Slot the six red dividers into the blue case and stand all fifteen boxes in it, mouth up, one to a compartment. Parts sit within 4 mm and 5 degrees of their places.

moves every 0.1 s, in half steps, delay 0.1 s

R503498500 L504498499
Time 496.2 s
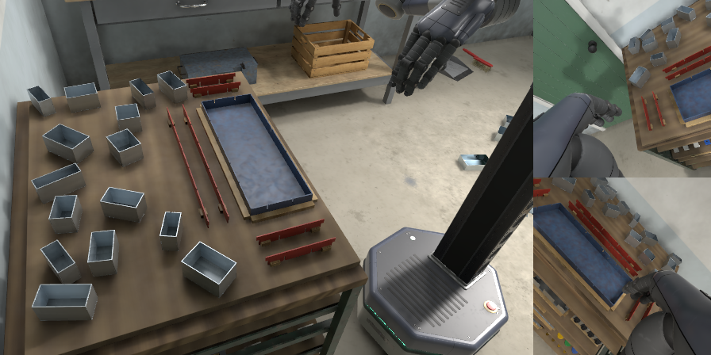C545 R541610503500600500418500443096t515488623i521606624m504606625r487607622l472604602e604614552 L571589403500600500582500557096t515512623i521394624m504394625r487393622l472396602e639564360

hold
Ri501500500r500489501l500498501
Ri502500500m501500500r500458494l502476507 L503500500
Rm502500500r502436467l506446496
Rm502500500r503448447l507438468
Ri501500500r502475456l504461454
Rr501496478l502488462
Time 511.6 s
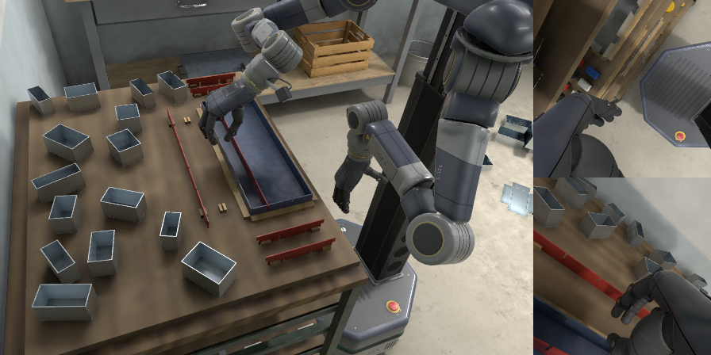C545 R481655434487599496407486466018t515530624i524563625m506563625r490540564l478540557e500629520 L575691430564576500576436513096t515512623i521394624m504394625r487393622l472396602e588647361

R422514471497498506500r500500501l500500501e493490493
R436524477l500500501e497498492
R455528483497500503500l501500501e501504496
R479518493497500503500
R496506499
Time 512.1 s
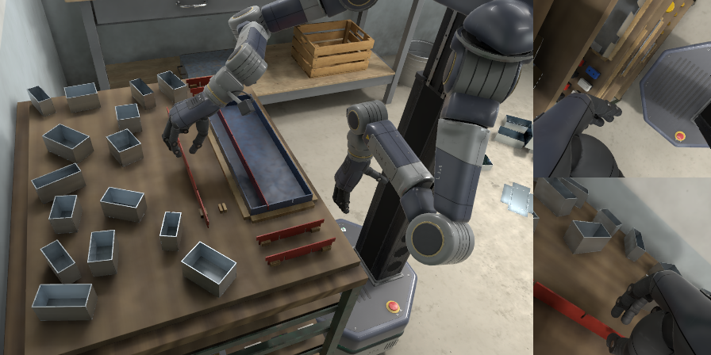C545 R464660428484599494408483466018t515530624i524563625m506563625r490540566l479540559e499627518 L575691430564576500576436513096t515512623i521394624m504394625r487393622l472396602e588647361

hold
hold
hold
hold
R503510500t500504500i500495500m501495500
R504522501
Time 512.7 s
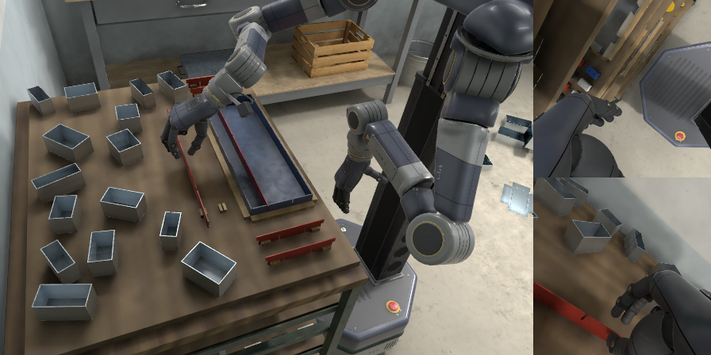C545 R463660428483598494408482466018t515530624i524563625m506563625r490540566l479540559e499627518 L575691430564576500576436513096t515512623i521394624m504394625r487393622l472396602e588647361

R504522501t500504500i500495500m500495500
R501516501t500504500i500495500m500495500
R501510501i500495500m500495500
R501504501t500504500i500494500m500495500
Rt500504500i500494500m500495500
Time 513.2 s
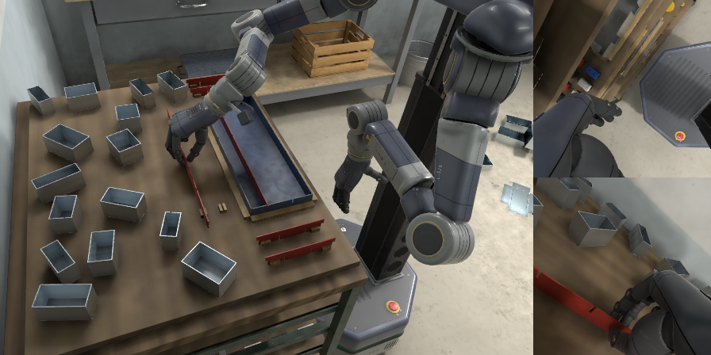C545 R464665428483598494408482466004t515536624i524555626m507555625r490540566l479540559e501630519 L575691430564576500576436513096t515512623i521394624m504394625r487393622l472396602e588647361

Rt500504500
Rt500501500i500498499m500499499
R503494500t500504498i499496498m499497498
R503478500t501510496i498494497m499495497r500500497l500500498
R503460500t501514495i498494497m499494497
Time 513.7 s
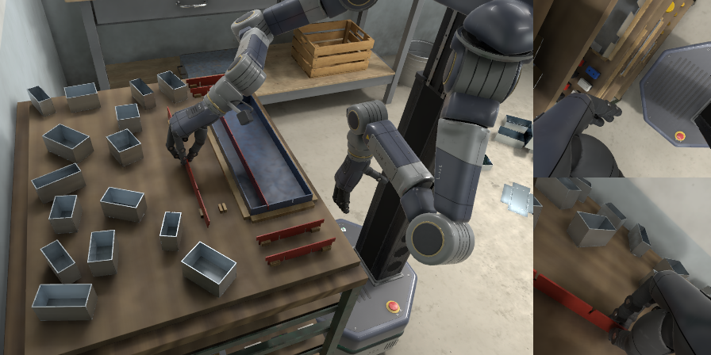C545 R464664428484598494408483466000t515538624i524551626m506552625r490540566l479540559e501630519 L575691430564576500576436513096t515512623i521394624m504394625r487393622l472396602e588647361

R504452501i499496498m500496498r500500497l500500497e484476496
R503454500500496500500r500500497
R503462503500480500500r500500497l501501498
R507470504501460499500r500500497l501501498
R514474508501452499500e502478552
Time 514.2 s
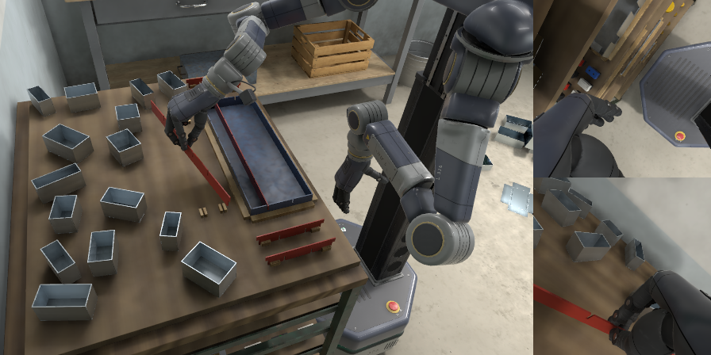C545 R464653428484598493412483456000t515538624i523549625m506552625r490540561l479540555e498625520 L575691430564576500576436513096t515512623i521394624m504394625r487393622l472396602e588647361

R521478510500448500500i499498499r500501497l500500498e505478552
R524484510500448500500e508480549
R526488511501448499500t502514495r500501497l500500498
R526490511503448500500
R527492510501448501500
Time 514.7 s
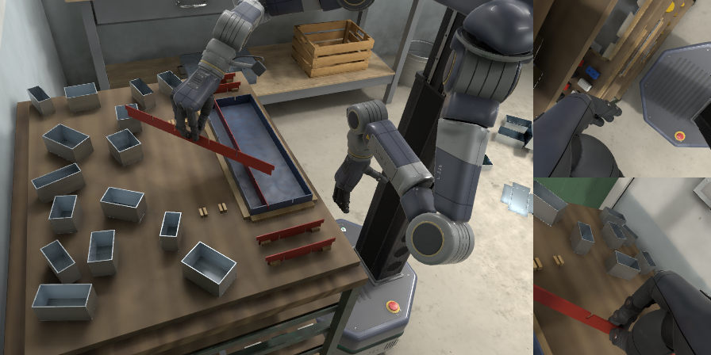C545 R470649430490599488444484419000t514538624i523549625m506552625r490541557l479541553e499619533 L575691430564576500576436513096t515512623i521394624m504394625r487393622l472396602e588647361

R528494511500448500500r499501499l500501499
R528496511501448499500
R528496511501446499500e500492508
R528498511500446500500e500498500
R530498510500448500500e499504493
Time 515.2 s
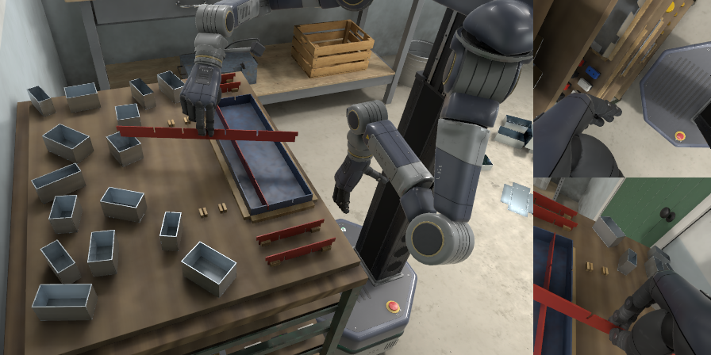C545 R477648433497599485490485402000t514538624i523549625m506552625r490542556l478542551e501616539 L575691430564576500576436513096t515512623i521394624m504394625r487393622l472396602e588648361

R531498508501448501500e494506483
R530500510501446501500e491504480
R530500510501446501500e490502476
R530500510501448501500e487498473
R530502510500448500500e486498469
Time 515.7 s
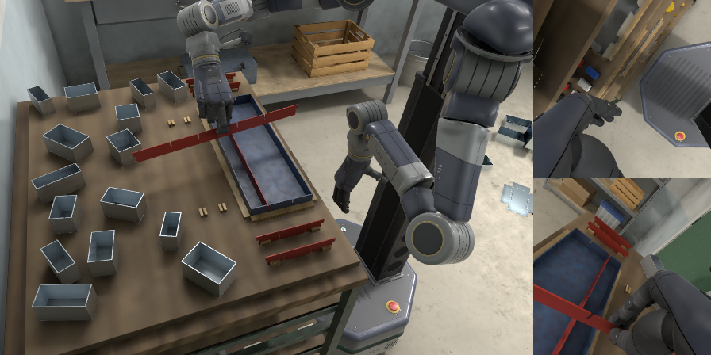C545 R485648435503599486539486409000t514538624i523549625m506552625r490542556l478542551e499617535 L575691430564576500576436513096t515512623i521394624m504394625r487393622l472396602e588647361

R527502510500448500500e484494468
R528502508501448501500e483490463
R528502508500448503500e484490462
R530502510500448503500e484490462
R530504510501448501500e485490461
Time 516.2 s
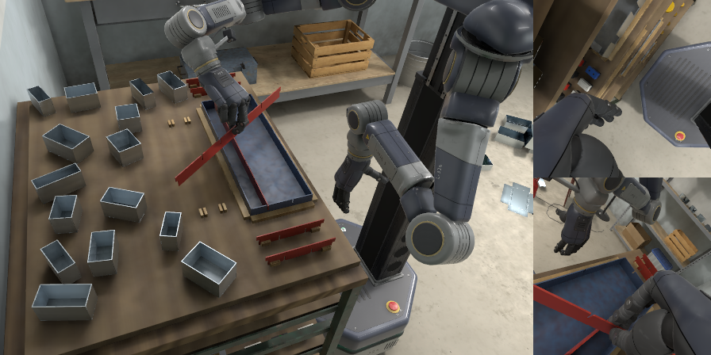C545 R493649438508599489578487439000t514538624i523549625m506552625r490542556l478542551e495615527 L575691430564576500576436513096t515512623i521394624m504394625r487393622l472396602e588647361

R528504508501448501500e487490459
R528504508500448500500e488488458
R528504511500448500500
R528506511500448503500
R530506510500448503500t503514495i500499499m499495498r500501499e488478461
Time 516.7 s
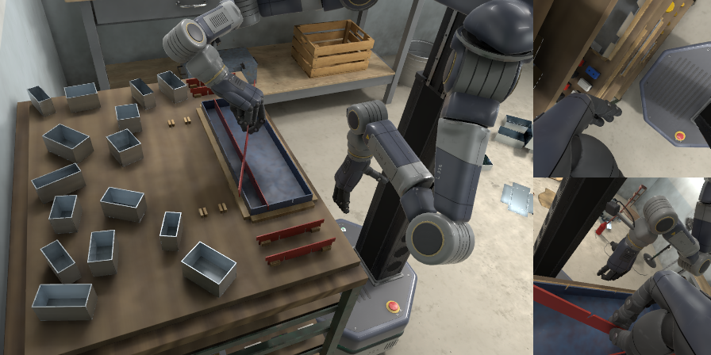C545 R501651441512599494598488485000t514538624i523549625m506552625r490542556l478542551e492613516 L575691430564576500576436513096t515512623i521394624m504394625r487393622l472396602e588647361

R528506508500448503500e484456462
R528504508499450501500e485450463
R526504508500456500500e490454468
R518504507500466500500e493462470
R510502504500480500500
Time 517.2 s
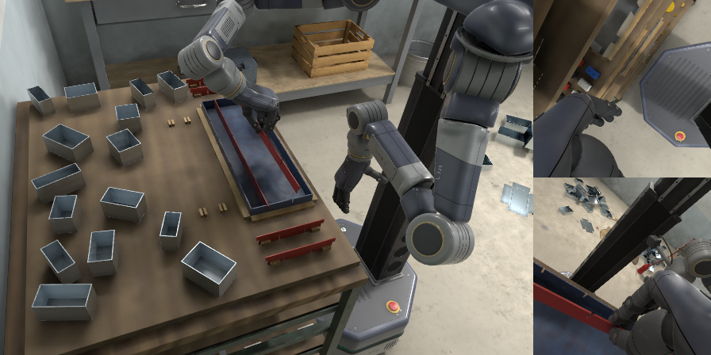C545 R508652443512599499595489530000t515538624i523549625m506552625r490543556l478542551e489602507 L575691430564576500576436513096t515512623i521394624m504394625r487393622l472396602e588647361

R506500503
hold
hold
R503502503496508499500
R506506503492516500500
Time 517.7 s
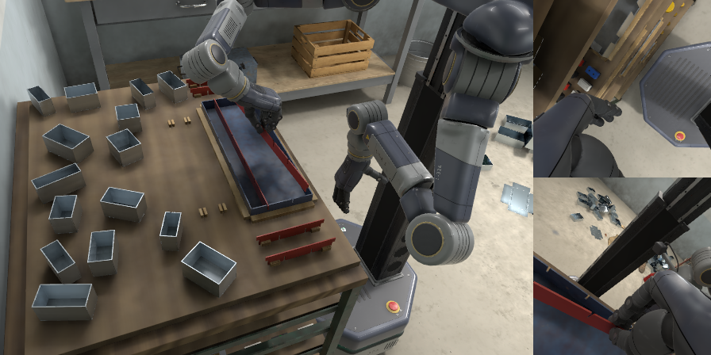C545 R509653443512599499593489535000t515538624i523549625m506552625r490543556l478542551e488600505 L575691430564576500576436513096t515512623i521394624m504394625r487393622l472396602e588648361

R506508503490518499500
R504508504490516499500
R504512504
R503516503
R500514506
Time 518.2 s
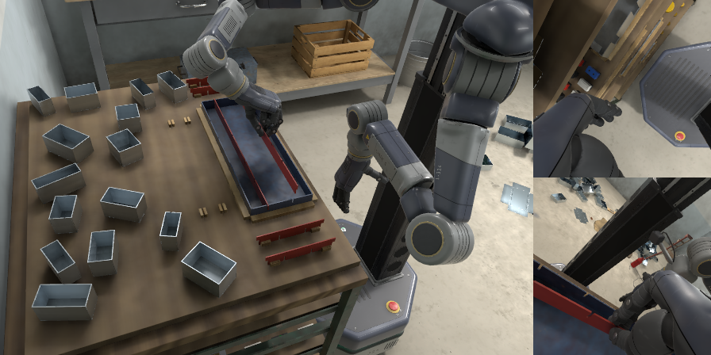C545 R509656444512599491597490524000t515538624i524549625m506552625r490543556l478542551e489604512 L575691431564576500576436513096t515512623i521394624m504394625r487393622l472396602e588648361

R499510510e500496506
R500510508501500501500
R500512503504500501500
R501514499506500503500
R503512497506500503500
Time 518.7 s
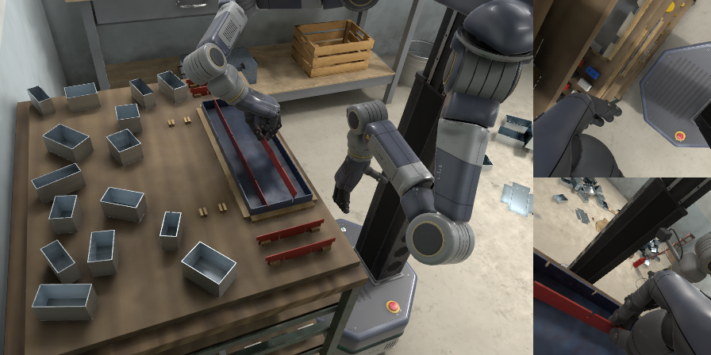C545 R509660445511599493597491524000t515538624i524549625m506552625r490543556l478542551e489605513 L575691430564576500576436513096t515512623i521394624m504394625r487393622l472396602e588647361

R500508497
R496504496
R493504496
R493504496
R496504499
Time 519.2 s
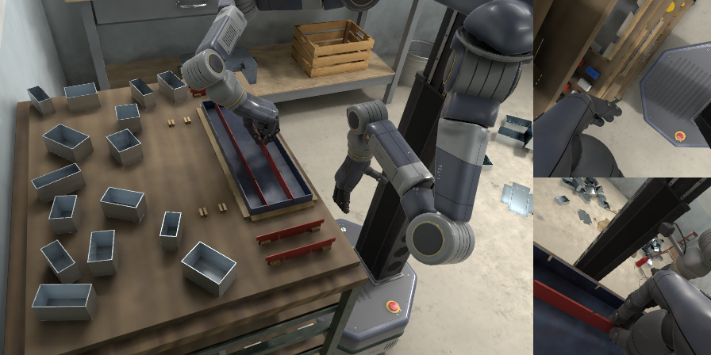C545 R508662444511599495597491524000t515538624i524549625m506552625r490543556l478542551e489605510 L575691430564576500576436513096t515512623i521394624m504394625r487393622l472396602e588647361

R501506501
R506506503
R509502503
R507502501
R504502501
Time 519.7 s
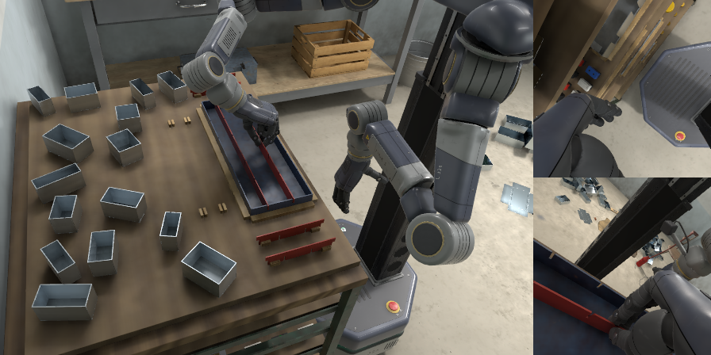C545 R508663444510599495597491524000t515538624i524549625m506552625r490543556l478542551e490606510 L575691430564576500576436513096t515512623i521394624m504394625r487393622l472396602e588647361

R501504501
R500504500
hold
hold
hold
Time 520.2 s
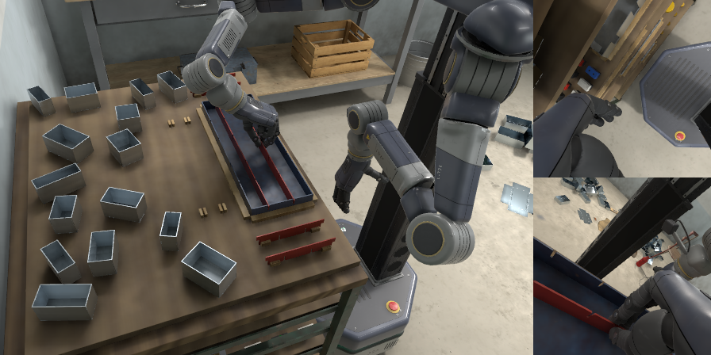C545 R508664444511599495597491524000t515538624i524550625m506552625r490543556l478542551e490607510 L575691430564577500576436513096t515512623i521394624m504394625r487393622l472396602e588647361

R501504501t502510497i499500500m500496498
Rt501504499i500499500m500499499
Rt500499500i500501500m500501500
Rt500498500i500502500m500502500
Rt500497500i500505501m500503500
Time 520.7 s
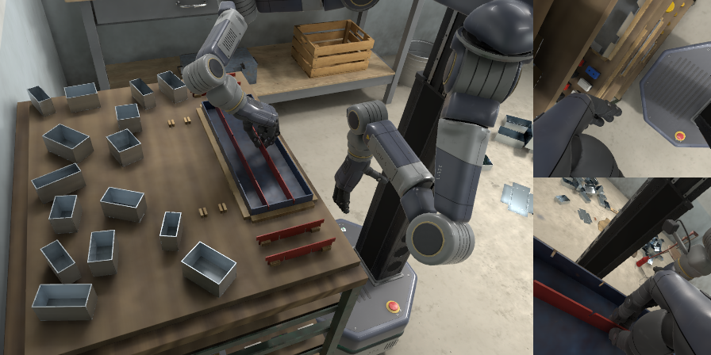C545 R508664444511599495597491524000t515537624i523550626m506553625r490543556l478542551e490607510 L575691430564576500576436513096t515512623i521394624m504394625r487393622l472396602e588647361

R500496500t500496500m500505500
R500478500t501491500i501515501m500509500r500500503l500499502
R500460506500504500500t501493500i501518500r500499503l501498505e496478510
R488460533501520499500t500498500i500512499r500498507l500499504e500480548
R471468561501536499500i500504499r500499504l500499502e511488589
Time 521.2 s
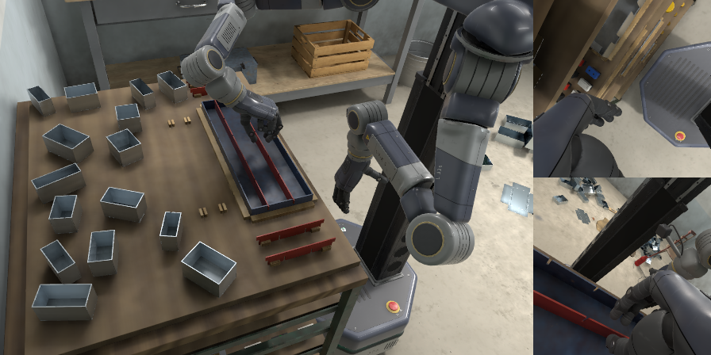C545 R507659445510599495597491521020t515528624i524563626m506562625r490542559l478540554e489605511 L575691430564576500576436513096t515512623i521394624m504394625r487393622l472396602e588647361

R460478581503544497500t500502500i500498499r500500504l500500502e521492604
R457486590503548497500r500501503e532498607
R457490590503550497500r500500502l500500503e542500606
R458492588503548497500r500500502e548502594
R458496588501548496500e553504586
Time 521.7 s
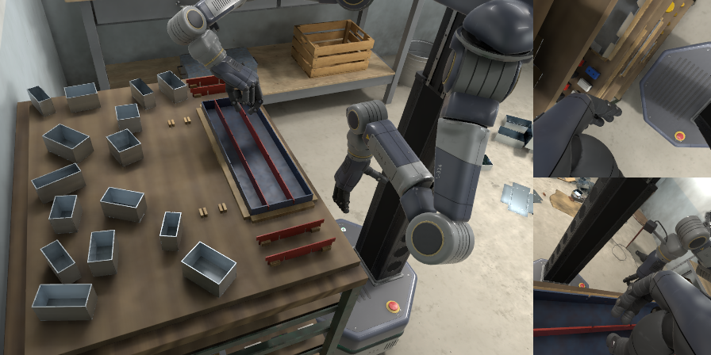C545 R496654468510599492596488476018t515530624i524563625m506563625r490541564l478540558e497603539 L575691431564576500576436513096t515512623i521394624m504394625r487393622l472396602e588647361

R458498588501548496500r500499501l501500501e556502577
R457500587501548496500r500499501e556502566
R457502587503548497500e557502559
R458504588503548497500l500499501e554502550
R458508588500548497500e554502545
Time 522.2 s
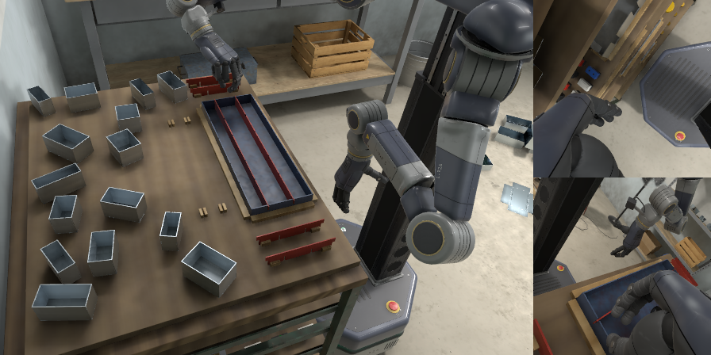C545 R484654492509599489575485435018t515530624i524563625m506563625r490540566l479540559e512604560 L575691431564576500576436513096t515512623i521394624m504394625r487393622l472396602e588647361

R457512587500548497500e547504535
R458516582500548497500e541508526
R467520571500542497500l501500500e534512519
R475520554500532497500e523510511
R488512527500518500500
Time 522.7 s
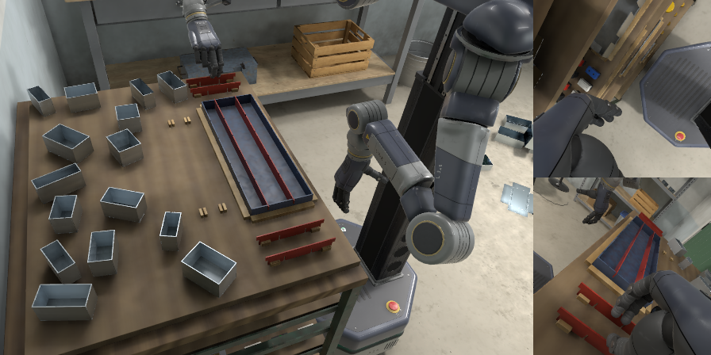C545 R472659515507598484540483410018t515530624i524563625m506563625r490540566l479539560e525606569 L575691431564576500576436513096t515512623i521394624m504394625r487393622l472396602e588647361

R499504507
hold
hold
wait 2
R503496497
hold
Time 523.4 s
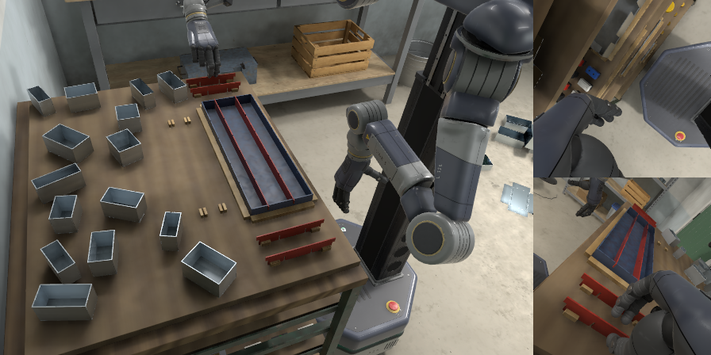C545 R471660517506598484535483408018t515530624i524563625m506563625r490540566l479539560e527607570 L575691431564576500576436513096t515512623i521394624m504394625r487393622l472396602e588647361

hold
R503498497
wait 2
R503504497t500505500i500496500m500495500
R503512494
R503518494m500495500
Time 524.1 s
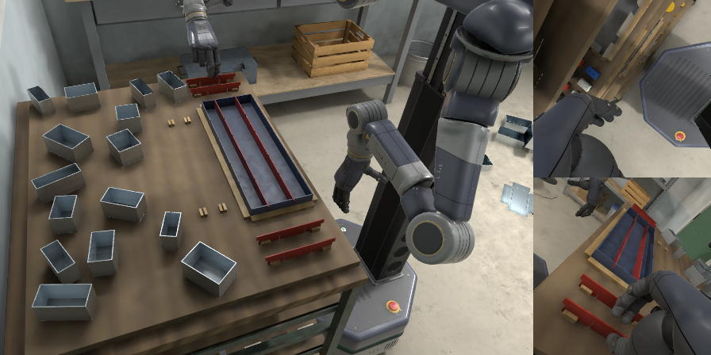C545 R471661516506598484535483408017t515531624i524563625m506562625r490540566l479539560e527607570 L575691431564576500576436513096t515512623i521394624m504394625r487393622l472396602e588647361

R503522497t500504500i500496500m500495500
R503516500t500504500i500496500m500495500
R503508500t500504500i500496500m500495500
Rt500504500i500496500m500495500
Rt500504500i500496500
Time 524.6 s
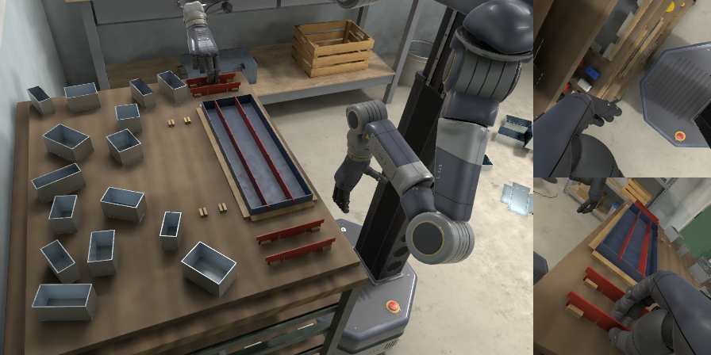C545 R471665516506598484535483408002t515538624i524556625m506554626r490540566l479539560e527610569 L575691431564576500576436513096t515512623i521394624m504394625r487393622l472396602e588647361

Rt500499500i500496500m500500499
R501492499t500503499i499500500m500497498
R501476499t501508497i499499499m500495497r500500499l500500499
R504458496t501514495i499497498m500493497r500500497l500500497e497478506
R513442479t501515495i499495498l501500497e500470508
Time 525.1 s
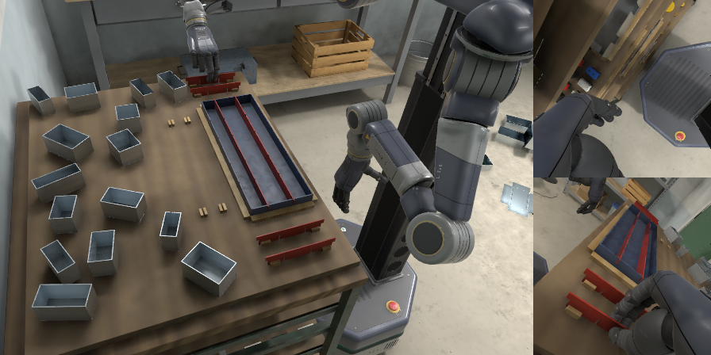C545 R471663516506598484535483408000t515539625i523554625m506552625r490540566l479539560e527609569 L575691431564576500576436513096t515512623i521394624m504394625r487393622l472396602e588647361

R521434456503502500500i499494498r500500497e503470508
R530444432t501513496r500500497l501501497e499478504
R539464415501500501500e494486500
R541480406501500501500r500500497e489496494
R541490403503500500500r500500497l500500498e480500489
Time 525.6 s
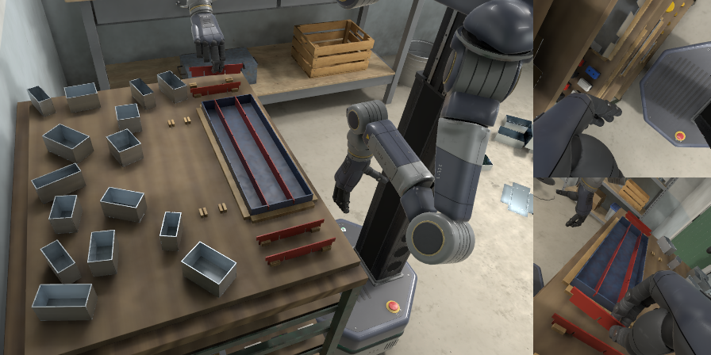C545 R477649502506599486535485408000t516540624i523554625m507552625r490540561l479540555e527602571 L575691431564576500576436513096t515512623i521394624m504394625r487393622l472396602e588647361

R543496402501500501500e472498483
R544502403501500501500r500501497l500500498e469498481
R544506403501500501500e463500475
R543510405501502501500e457502466
R543514405501502501500r499501499l500501499e451502458
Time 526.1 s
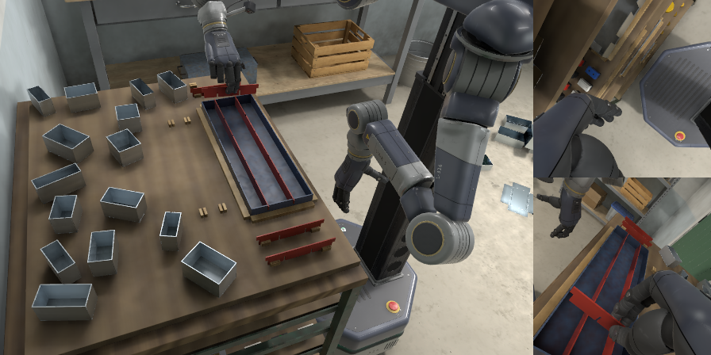C545 R488649475505599488535488407000t516540624i523554625m507552625r490541557l479540552e519601566 L575691431564576500576436513096t515512623i521394624m504394625r487393622l472396602e588648361

R541516406501500501500e447502451
R537514419e453498454
R529512439501500501500r500502499l500501499
R517508466
hold
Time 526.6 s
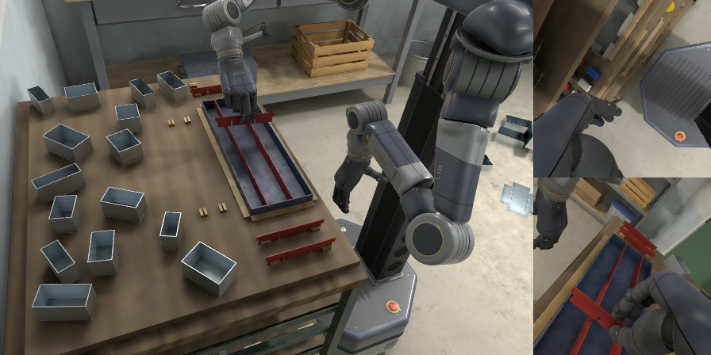C545 R498653452504599491535490407000t516540624i523554625m507552625r490542556l478541551e506600554 L575691430564576500576436513096t515512623i521394624m504394625r487393622l472396602e588648361

hold
hold
hold
hold
hold
R500500500
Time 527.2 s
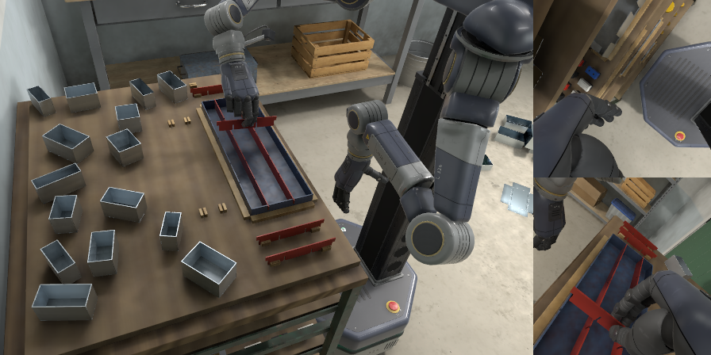C545 R499654451504599491535490407000t516540624i523554625m507552625r490543556l478542551e505601553 L575691430564576500576436513096t515512623i521394624m504394625r487393622l472396602e588648361

hold
hold
hold
R501508501500488500500
R501518501500480500500
R503520500500486500500
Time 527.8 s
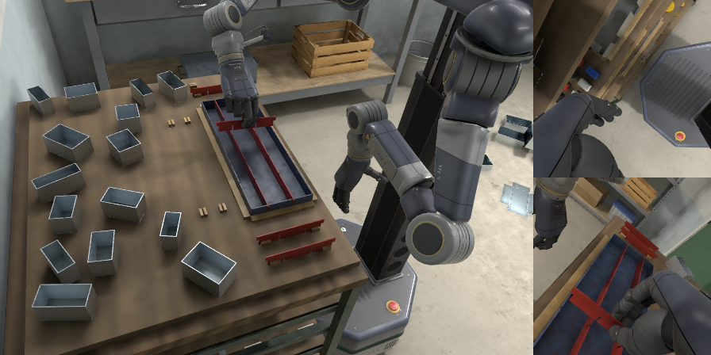C545 R498655451504599491538490408000t516540624i523554625m507552625r490543556l478542551e505602552 L575691431564576500576436513096t515512623i521394624m504394625r487393622l472396602e588648361

R503518500
R503518500500498500500
R501516501
R501514501
R503514500e500502500
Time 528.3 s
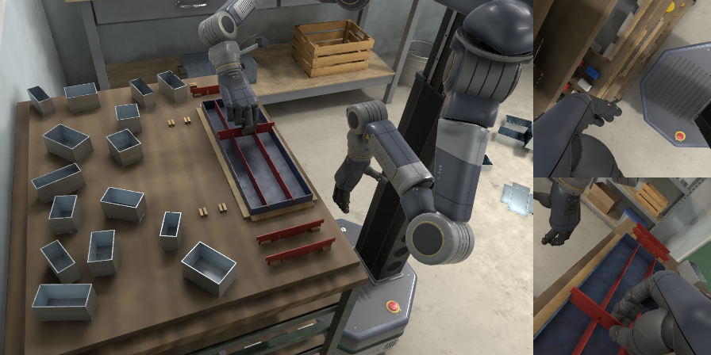C545 R498660451505599491544490411000t516540624i523554625m507552625r490543556l478542551e504606550 L575691430564576500576436513096t515512623i521394624m504394625r487393622l472396602e588648361

R501512499
R501510499
R503512500
R503512500
hold
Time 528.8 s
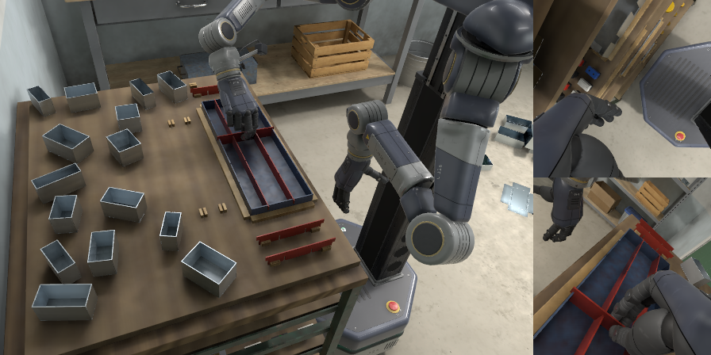C545 R498664451505599491544490411000t516540624i523554625m507552625r490543556l478542551e505607550 L575691430564576500576436513096t515512623i521394624m504394625r487393622l472396602e588648361

hold
R501500501
hold
Rt500510496i499496498m499496498
Rt500503499i500498500m500499500
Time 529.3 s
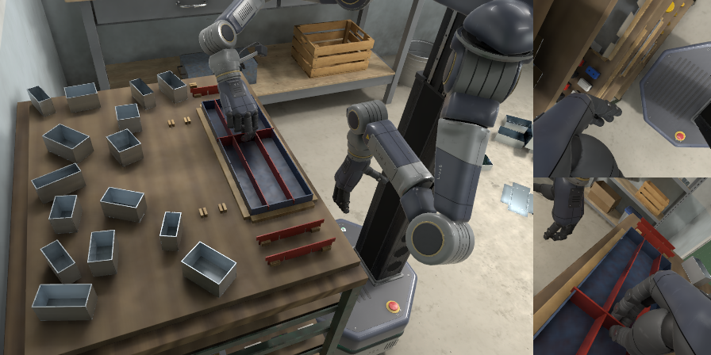C545 R498665451505599491544490411000t516540624i523554625m507552625r490543556l478542551e505608550 L575691430564576500576436513096t515512623i521394624m504394625r487393622l472396602e588648361

R503502500t500499500i500501500m500501500
Rt500498500i500502500m500502500
Rt500497500i500503500m500503500
R501498499t500496500i500504500m500504500
R501492499t500492500i500508500m500509500r500498504l500499504
R501476501i500506500r500499504l500499503
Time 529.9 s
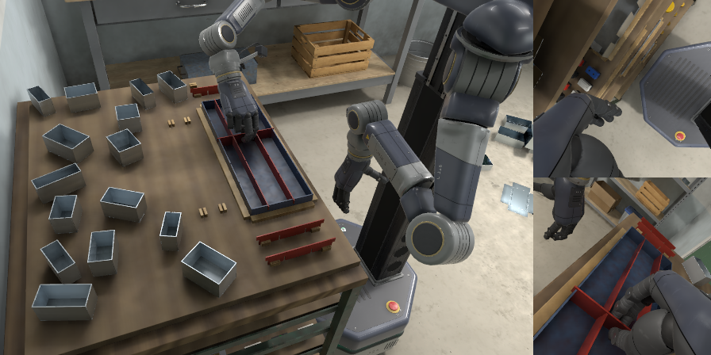C545 R498665451505599491544490411004t516537624i524557625m507556626r490543556l478542551e505608550 L575691430564576500576436513096t515512623i521394624m504394625r487393622l472396602e588648361

R503460500r500498507l501498506
R503444500l500499503e493466501
R503436500r500500504l500500503e493460504
R503440500r500500502l500500502e494470500
R503452500r500500502e496480499
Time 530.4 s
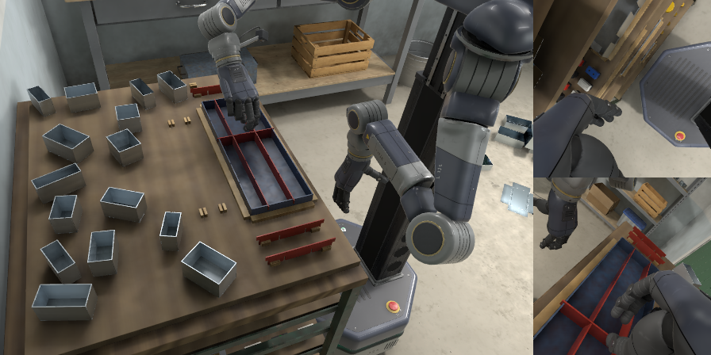C545 R498653451505599491544490411018t516530624i524563625m507563626r490541563l478540557e504602551 L575691431564576500576436513096t515512623i521394624m504394625r487393622l472396602e588647361

R503472500e497486500
Rr500500502l501500501
hold
R500500500
Rl500499501 B500501500
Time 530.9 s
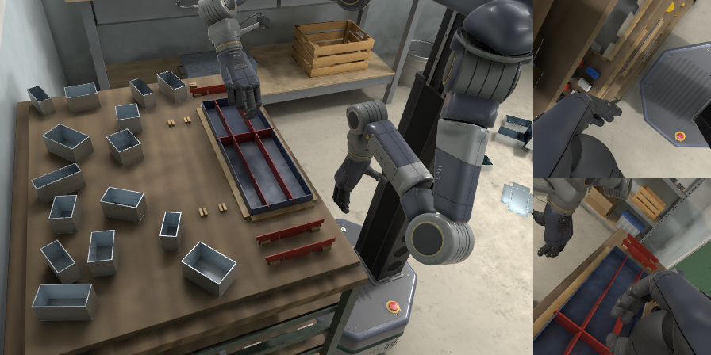C545 R498647451505599491544490411018t516530624i524563625m507563626r490541566l479540559e503598551 L575691430564576500576436513096t515512623i521394624m504394625r487393622l472396602e588648361

Rr500499500 B499507496
B498519490
B496533484
B495545479
B494554475
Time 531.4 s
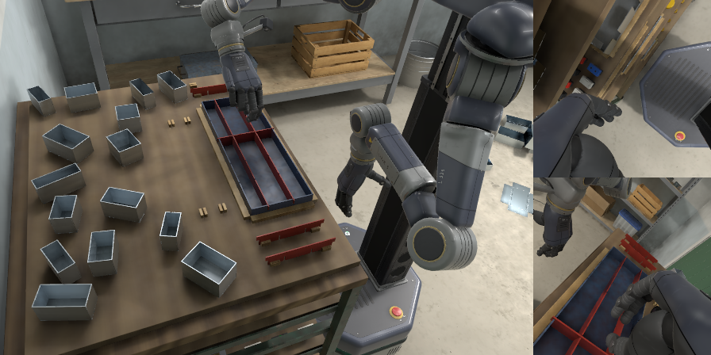C545 R501647448505599490542489410018t516530624i524563625m507563626r490540566l478539560e509598546 L577691425565576498576436511096t515512623i521394624m504394625r487393622l472396602e589648354

B494559472
B494559472
B495556473
B495551475
B496542479
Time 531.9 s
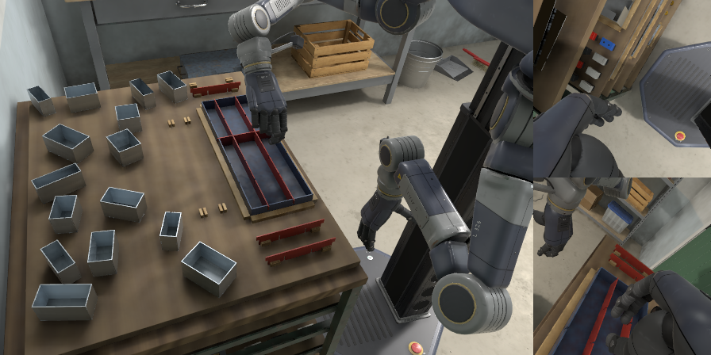C545 R514647428504599491532490406018t516530624i524563625m507563626r490540566l478539560e532598527 L587691398564577492577436503096t515512623i521394624m504394625r487393622l472396602e591648327

B497531485
B498518491
hold
hold
hold
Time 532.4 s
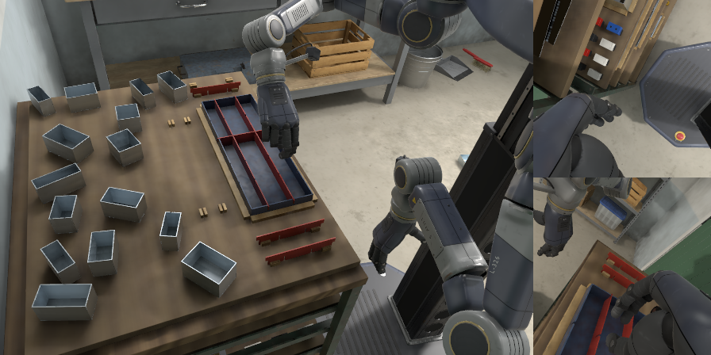C545 R519647419503600491527490404018t516530624i524563625m507563626r490540566l478539560e542599517 L590691385563577489577436498096t515512623i521394624m504394625r487393622l472396602e590648315

hold
hold
hold
hold
hold
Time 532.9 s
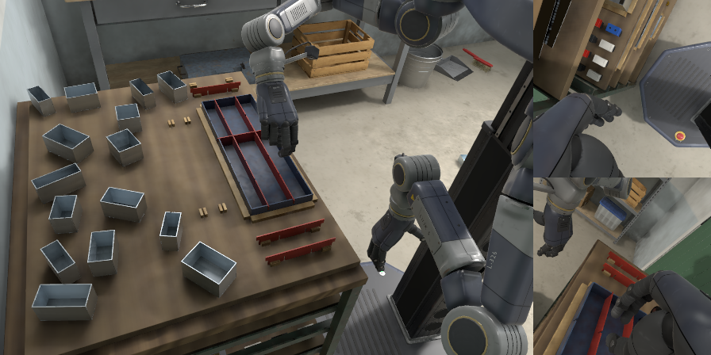C545 R518647420504599490527490404018t516530624i524563625m507563626r490540566l478539560e541598517 L590691386563576488577436499096t515512623i521394624m504394625r487393622l472396602e590648315

hold
R505502472499498499500
R509506439497498500500
R511514421497496500500e454506450
R512520414496496499500e451508438
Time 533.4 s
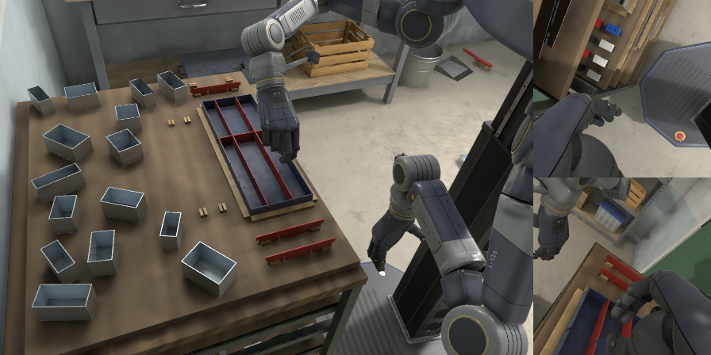C545 R519648413504599489528489405018t516530624i524563625m507563626r490540566l478539560e537600513 L590691386563576488577436499096t515512623i521394624m504394625r487393622l472396602e590648315

R512524414494496500500e455516434
R512528416494496500500e463522435
R513530418494496500500e465522430
R512530419
R509526431497498500500
